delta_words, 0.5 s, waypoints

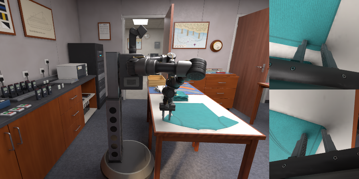R 244 493 947, 0 100 0, -100 0 5, 36. L 357 494 1298, 0 100 0, -100 0 5, 35. Base. Camera 509, 0 27 96, 100 0 0

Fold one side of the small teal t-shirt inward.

R right 1 down 3 tipaway 0 close 5 L down 3 tipaway 0 close 4 B500500500
